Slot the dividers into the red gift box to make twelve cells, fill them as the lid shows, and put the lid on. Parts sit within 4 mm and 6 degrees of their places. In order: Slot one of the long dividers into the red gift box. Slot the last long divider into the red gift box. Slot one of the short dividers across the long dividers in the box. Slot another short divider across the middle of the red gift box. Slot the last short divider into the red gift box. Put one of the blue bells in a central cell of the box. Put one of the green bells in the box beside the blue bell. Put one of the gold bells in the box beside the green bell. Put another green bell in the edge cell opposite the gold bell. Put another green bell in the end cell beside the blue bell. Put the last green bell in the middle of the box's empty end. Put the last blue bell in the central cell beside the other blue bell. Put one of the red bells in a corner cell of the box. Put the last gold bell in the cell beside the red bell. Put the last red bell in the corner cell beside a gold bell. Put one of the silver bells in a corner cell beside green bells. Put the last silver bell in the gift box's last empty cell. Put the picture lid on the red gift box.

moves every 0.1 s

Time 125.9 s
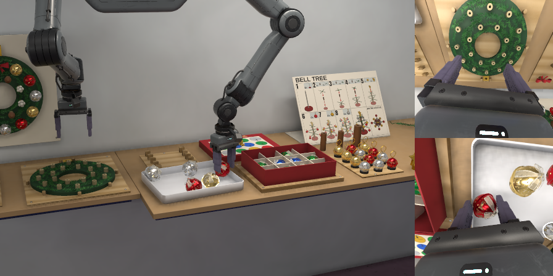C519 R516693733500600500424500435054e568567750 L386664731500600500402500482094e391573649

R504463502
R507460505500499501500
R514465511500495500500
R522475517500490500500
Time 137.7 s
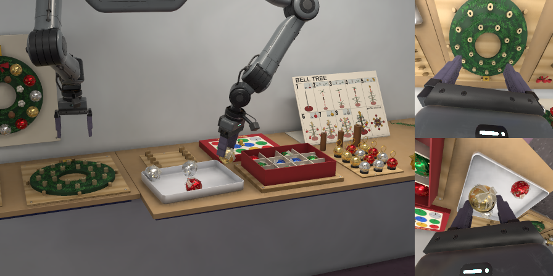C519 R518675723480597511447498415054e578555742 L386664732500600500402500482094e391573649

R538497538496516496500
R539500539495515495500
R539501539495515495500
R539501539496515495500
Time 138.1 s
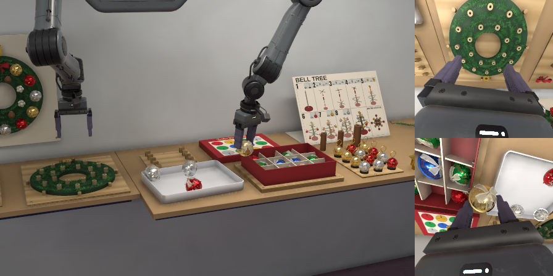C519 R535675740489599508429497430053e583543748 L386664732500600500402500482094e391573649

R539500538496515495500
R539500538495515496500
R539501538495515496500
R535506534495515495500
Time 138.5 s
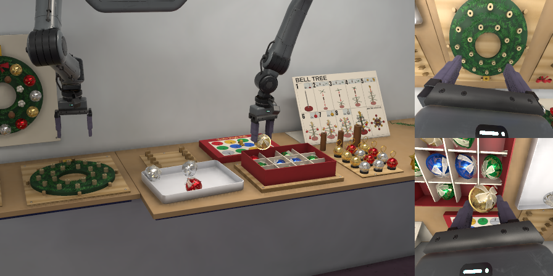C519 R552675757497600503415499448053e585535751 L386664732500600500402500482094e391573649

R529512528496513496500
R518523519498508498500
R510531510
R503529504e490524506
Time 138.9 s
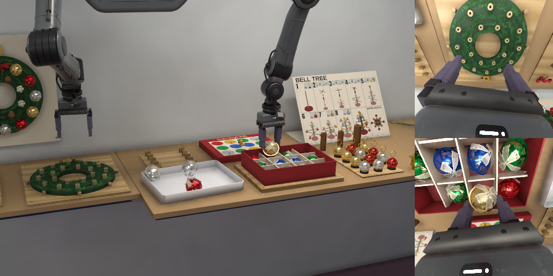C519 R559686764499600500410499457053e582543753 L386664731500600500402500482094e391573649

R501521501500500499510
R500511501500500499509
R500504499
hold
